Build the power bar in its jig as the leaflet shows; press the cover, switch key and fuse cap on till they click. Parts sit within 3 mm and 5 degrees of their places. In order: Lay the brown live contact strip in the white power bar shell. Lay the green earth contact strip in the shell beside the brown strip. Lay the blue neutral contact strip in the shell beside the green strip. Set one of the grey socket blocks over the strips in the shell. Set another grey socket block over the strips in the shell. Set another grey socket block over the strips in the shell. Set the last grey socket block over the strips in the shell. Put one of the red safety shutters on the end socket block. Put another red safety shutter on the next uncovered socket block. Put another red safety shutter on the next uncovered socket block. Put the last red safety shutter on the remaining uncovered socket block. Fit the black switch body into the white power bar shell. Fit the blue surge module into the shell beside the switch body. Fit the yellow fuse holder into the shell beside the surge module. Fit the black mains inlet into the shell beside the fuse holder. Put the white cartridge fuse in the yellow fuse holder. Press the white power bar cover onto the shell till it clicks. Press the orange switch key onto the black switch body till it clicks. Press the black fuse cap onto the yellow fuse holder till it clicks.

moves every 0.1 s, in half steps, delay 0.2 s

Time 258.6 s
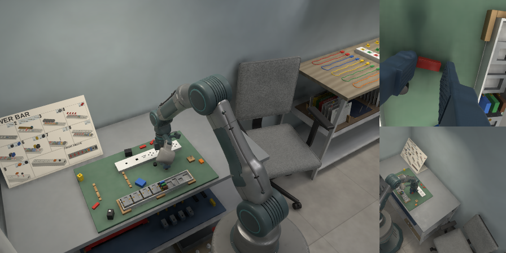C540 R477759483506598481532480407034e518630442

R502516499
hold
hold
R501496497500500500489
hold
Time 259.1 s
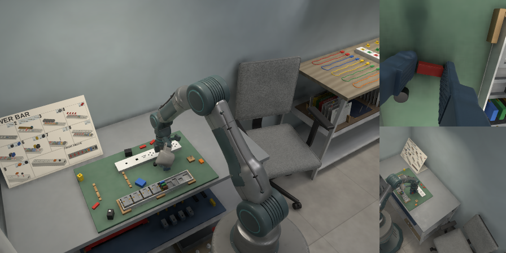C540 R477762483506598481531480407034e517632443

hold
R502498499
R502494499
R498470494
R491444484500498500500
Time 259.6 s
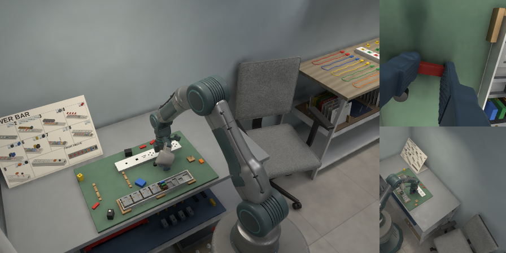C540 R476762483506598481531480407030e517632443

R475434459503494501500
R458442435503492501500
R442462416503490501500
R436482406502490503500
R435496401502488503500
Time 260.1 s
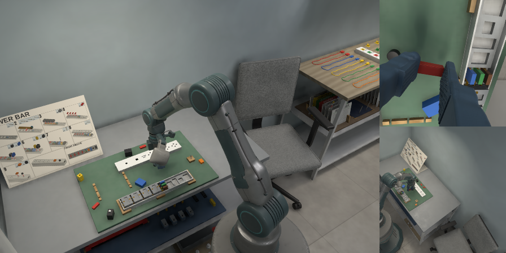C540 R470749473507598483535482408030e518625434

R435498401502488503500
R434498400502488503500
R435498401502490503500
R440500408502490503500
R446504418502490503500
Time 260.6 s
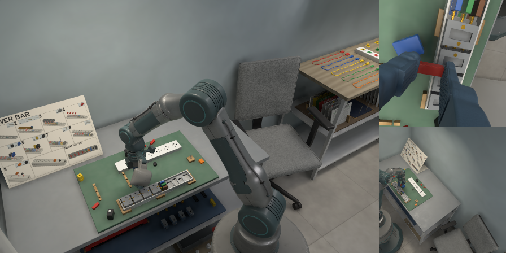C540 R452748447507599488545486412030e512623420

R463518443
R481530469499496503500
R493524490
hold
R502498499
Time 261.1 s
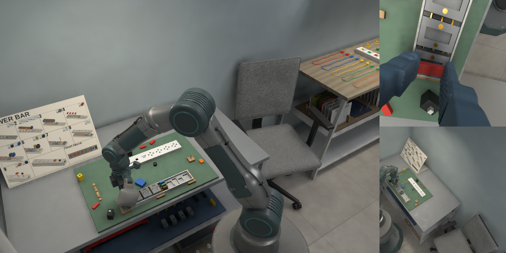C540 R442753431506599490550488414030e504625412

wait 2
R503504501
R501510502
R502510499
R503504498
hold
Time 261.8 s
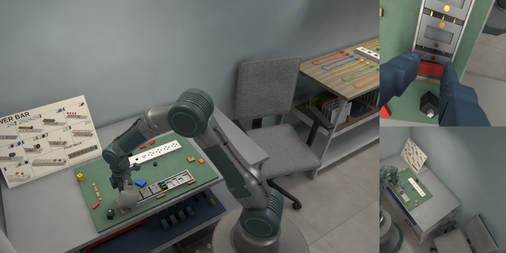C540 R442755431506599490550488414030e503626412

hold
hold
hold
R502498499
hold
hold
R503498501500500500510
R503498501500500500504
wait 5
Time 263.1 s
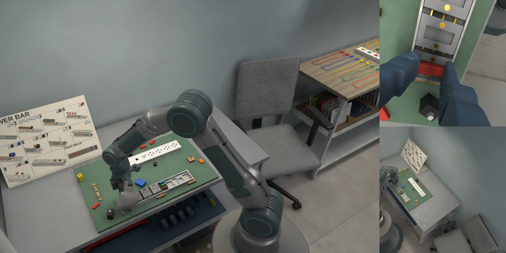C540 R442756431506599490550488414030e503626412

hold
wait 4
R503494501
R503470505500502500500
R505446518500506500500
R511448551499518498500
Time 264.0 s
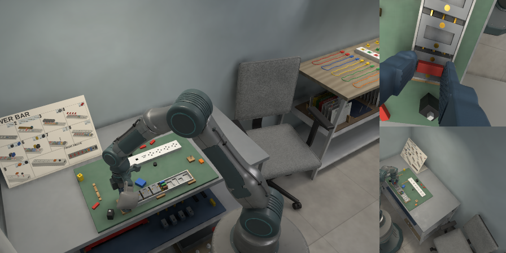C540 R442756431506599490550488414034e503626412

R514466585499528498500
R516484605497534499500
R517494610497536499500
R518498611497538499500
R518498611499536498500
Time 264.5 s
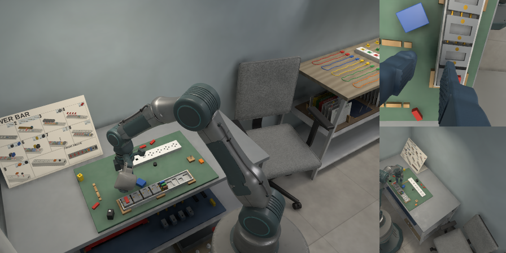C540 R444746447505599487534487407034e508625419

R518496611500536500500
R517498610500536500500
R520498610498538501500
R518498611498538501500
R518496611498536501500
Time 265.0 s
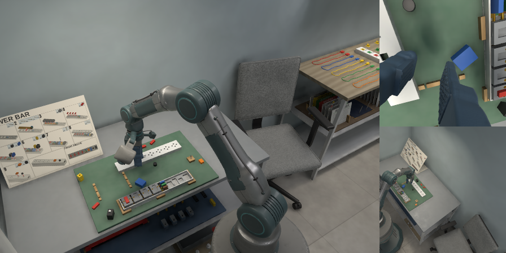C540 R447746477500599484500484401034e509632435

R517498610498536501500
R517500610500536500500
R516506608500536500500
R515526596499532503500
R513546579499526503500
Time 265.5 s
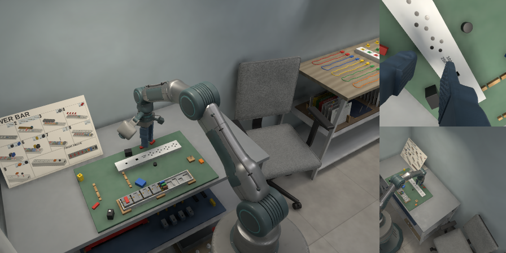C540 R451746507494598482467481408034e510643452

R507554546501516502500
R502550518503506501500
R501528502
hold
hold
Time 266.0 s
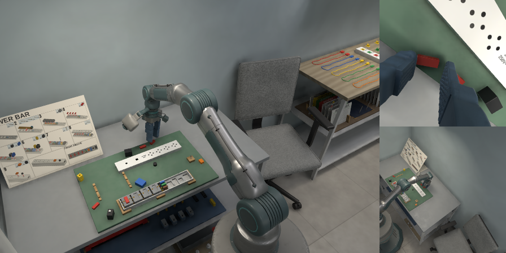C540 R453758524490598482449479416034e510658463

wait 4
R501498497
hold
hold
hold
R502502499
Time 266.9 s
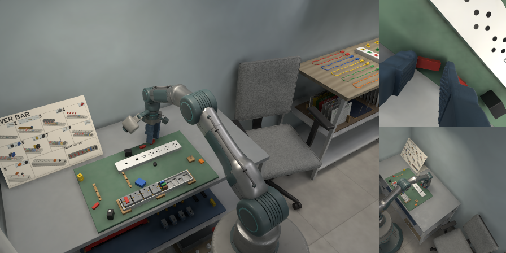C540 R453759524490598483450480416034e510658463

R502510499
R502514499
R502514499
R502508499
hold
R501498497
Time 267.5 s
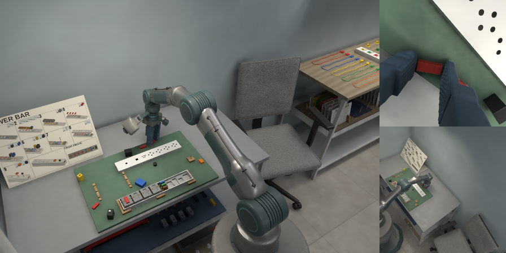C540 R453762524490598483450480416034e510659464

hold
R501498497500500500489
hold
hold
hold
R502492499
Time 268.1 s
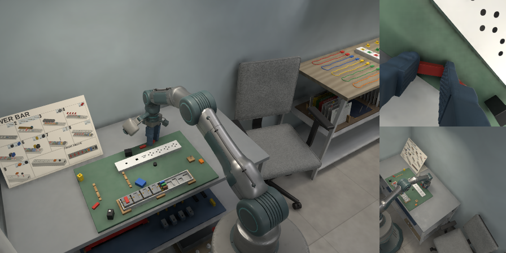C540 R453763524490598483450480416030e510660464

R500466493500498500500
R501438480500494500490
R499426450502482499500
R500434418502472499500
R495456394502464499500
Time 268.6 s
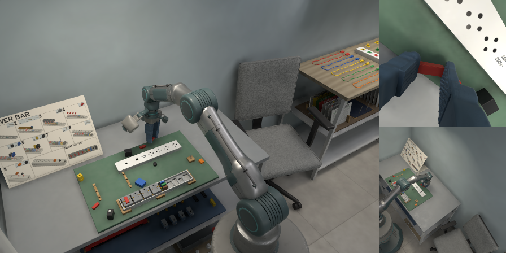C540 R453754522490598483453480414030e511655462

R496480384501460497500
R496494381501460497500
R496498381502460499500
R497498379502458499500
R497498379502458499500
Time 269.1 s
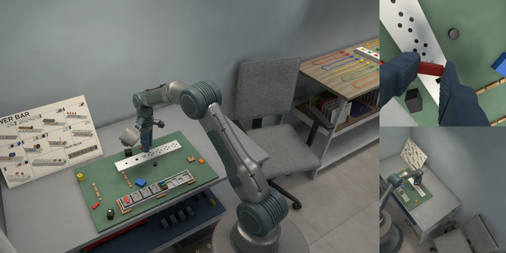C540 R452747493497599483484483403030e511637445

R496498381502460499500
R497496383501460502500
R497496383501460502500
R497498383501460502500
R496502389500462500500
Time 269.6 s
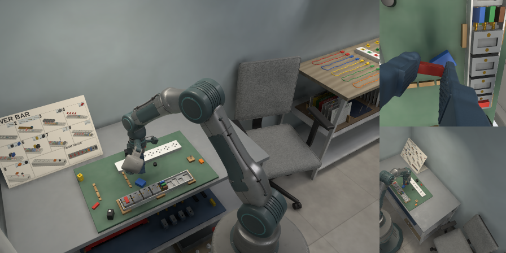C540 R451747461503599487522486403030e511626427

R497508400500466500500
R499524431500476500500
R500536461500486500500
R500526486
R502508496
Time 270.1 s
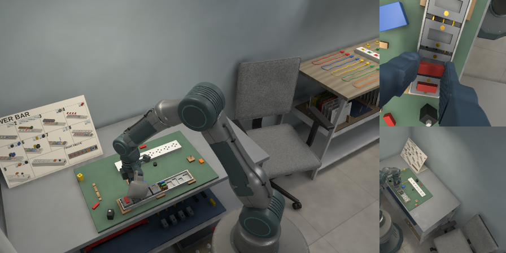C540 R451751437506599490549488414030e510622414

hold
hold
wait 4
R504498502
hold
hold
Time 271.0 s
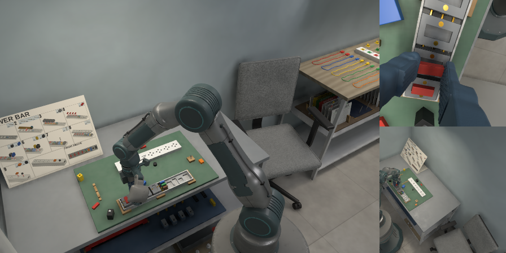C540 R451753436507599490550488414030e508623414

R502496499
hold
R502500499
R503508501
R503512501
R502508499
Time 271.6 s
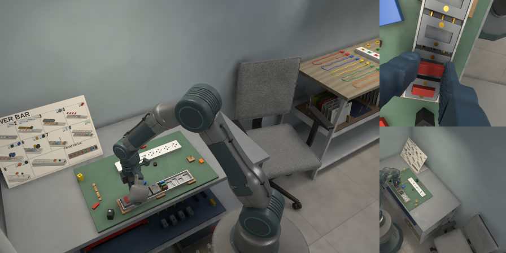C540 R451754436507599490550488414030e508623414

R503502498
hold
hold
R502498499
hold
hold
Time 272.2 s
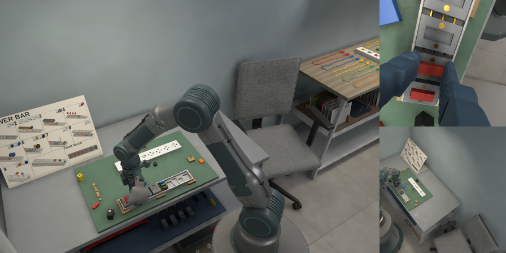C540 R451756436507599490550488414030e507624415

hold
R503498501501500502510
R503498501501500502504
hold
hold
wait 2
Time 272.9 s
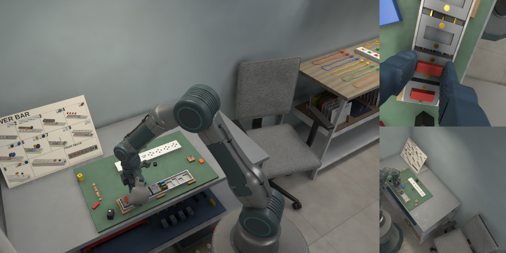C540 R451756436506599490550489414034e507624415

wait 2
R501480502
R502450506497504499500
R500442529497518499500
R496462568497538499500
R492486598497554499500
R491496608497560499500
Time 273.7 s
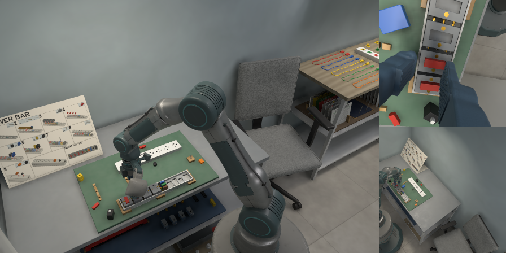C540 R450747440505599488542487410034e511621414

R491498608499560498500
R491498608500560500500
R490498609498560501500
R491496608498560501500
R491498608498560501500
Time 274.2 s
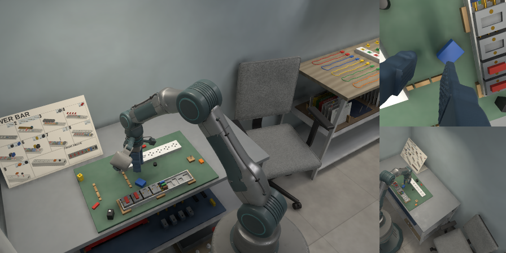C540 R447747469499599484489484402034e509628429

R490498609499560503500
R490498609499560503500
R490498609499560503500
R490510602499556503500
R491530593501550504500
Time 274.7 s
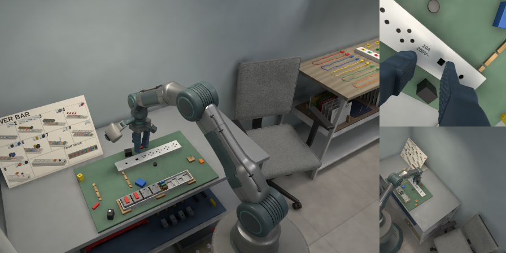C540 R443747498490598485438482424034e508639445

R493546571502538503500
R495554539503522501500
R498544511503508501500
R500520500
hold
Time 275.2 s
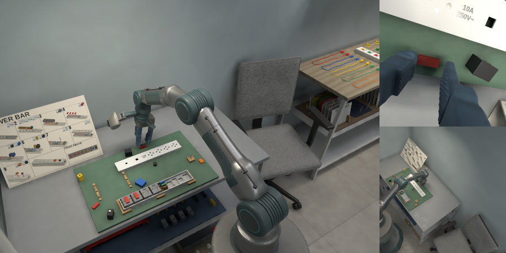C540 R441757517484598489416481450034e507653457

hold
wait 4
R501498497
hold
R501498497
hold
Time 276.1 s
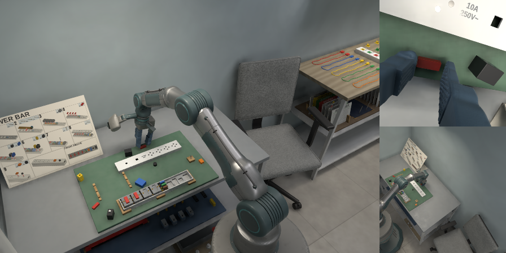C540 R441759517484598490416481449034e506654457

hold
R502506499
R502514499
R502516499
R502510499
R503504498
hold
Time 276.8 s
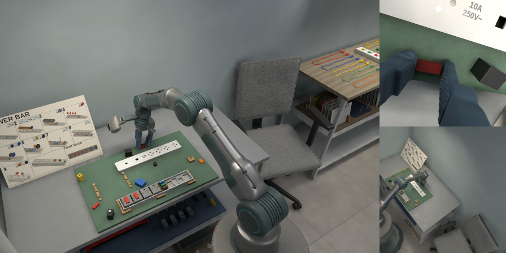C540 R441762517484598489416481449034e506655458

hold
hold
R502498499500500500489
hold
hold
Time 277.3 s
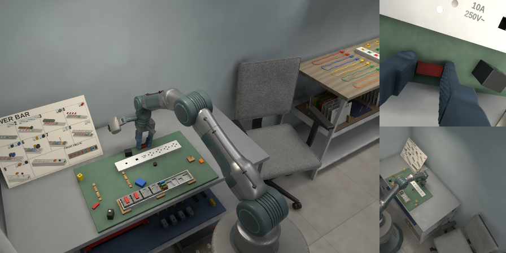C540 R441762517484598490416481449034e506655458

hold
R502492499
R503468493500504500500
R503444483500510500490
R509432460500524500500
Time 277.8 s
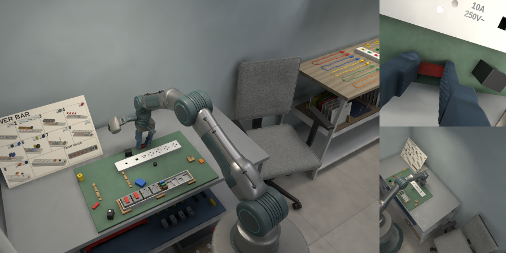C540 R441762517484598489416481450030e506655458

R513440438502540499500
R515458419501552497500
R517478411499558496500
R520492409501560497500
R520496409501560497500
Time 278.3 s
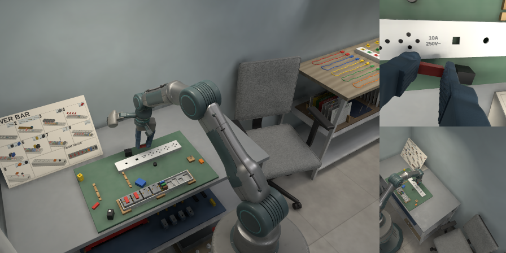C540 R444748503482598496404482480030e511638446

R520498406499560496500
R519498407499560496500
R520498409498560497500
R522498408498562497500
R522498408498562497500
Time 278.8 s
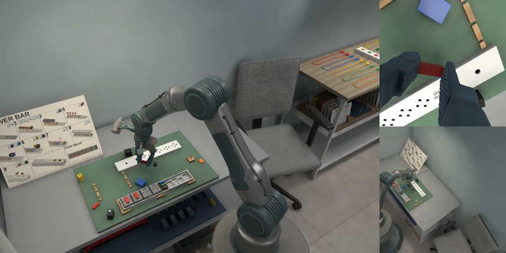C540 R449748478486599506407485534030e515625429

R519498407496560498500
R519500414496556498500
R518506424496550498500
R513520445497536499500
R507530468497522499500
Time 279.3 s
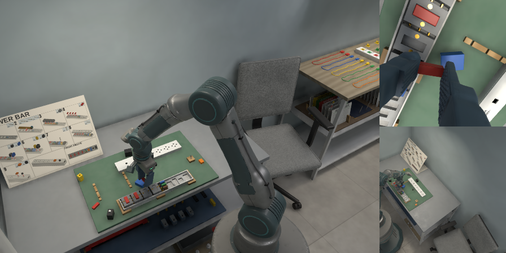C540 R454748455492599510438488578030e518618416

R504524488
hold
hold
hold
hold
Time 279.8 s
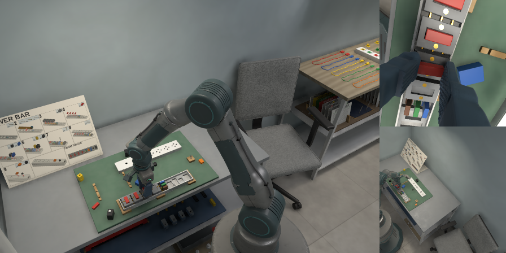C540 R455754449494599509449489586030e515619413

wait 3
R506498501
hold
R503496501
hold
hold
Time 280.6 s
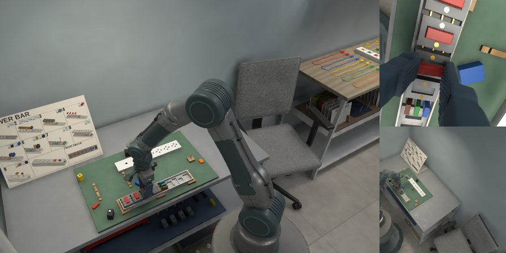C540 R456754449494599509449489586030e516618414

R503502498
R503506498
R503506498
R502504499
R503504501
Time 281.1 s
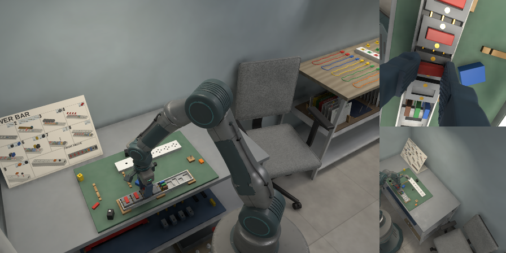C540 R456755449494599509449489585030e515619414

R501504502
hold
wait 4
R503498501500500500510
R503498501500502500503
hold
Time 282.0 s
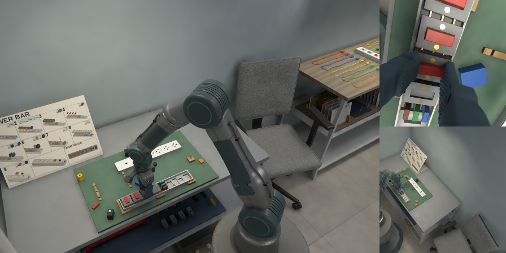C540 R455756449494599509449489585030e514619414

hold
hold
hold
R496484498503498501500
R487456495504494502500
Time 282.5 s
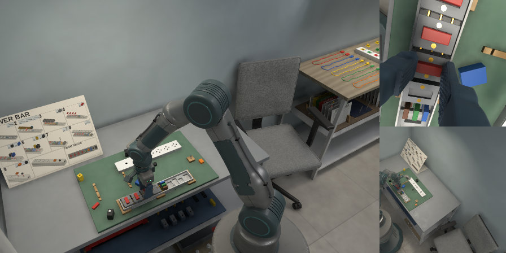C540 R455756449495599509450489586033e514619414

R459444487505488504500
R423454475510478508500
R396476469513470508500
R386490464512468511500
R385496463512468514500
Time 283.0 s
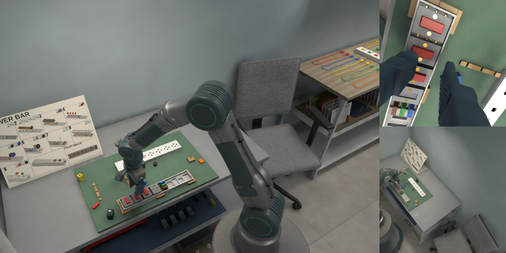C540 R443747445490598514440483578033e515618410

R385498463512466514500
R391512465509468513500
R405536471507472514500
R430552480505480511500
R462556487503488508500
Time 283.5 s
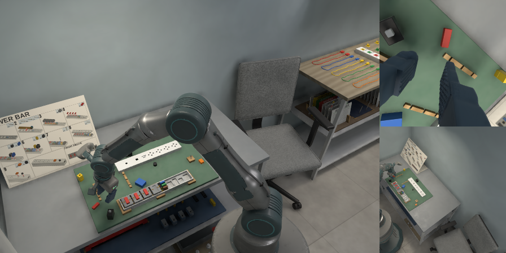C540 R413748436475595519423469556033e502625406

R488542496
R502520499
hold
hold
hold
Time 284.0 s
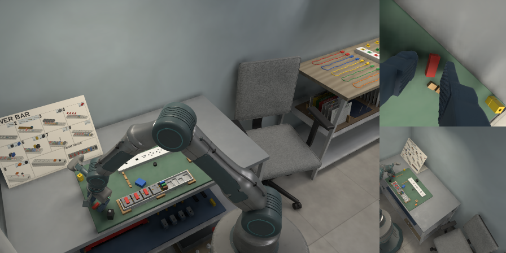C540 R406759433470594518420465549033e493633406

hold
R503496501500500500482
hold
hold
R502498499
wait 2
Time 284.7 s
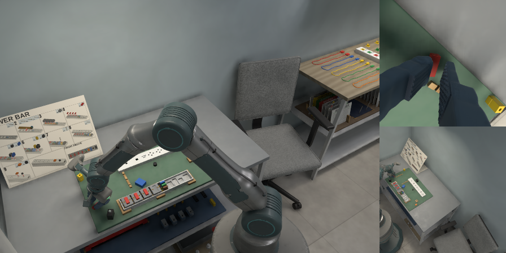C540 R406759433470594518420465549015e493633406

R503502501
R503512501
R504518499
R504518499
R502510499
hold
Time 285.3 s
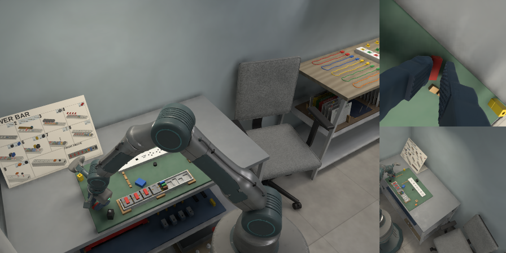C540 R406762433470594518420465549015e491634406

R502498499
hold
hold
R503498501500500500492
hold
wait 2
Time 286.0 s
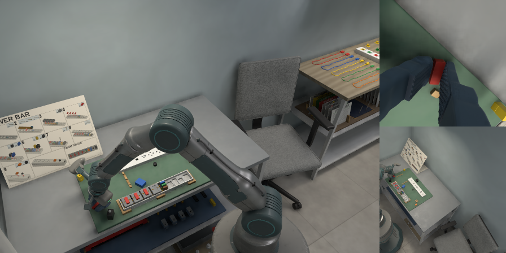C540 R406763433470594518420465549015e491635406

hold
R502496499501500502496
R500488500
R493474500500500500500
R491480501
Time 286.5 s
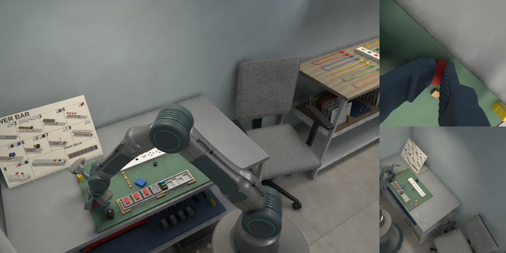C540 R406763433470594518420465549010e491635406

R496504501
R500518500
R502510499
hold
hold
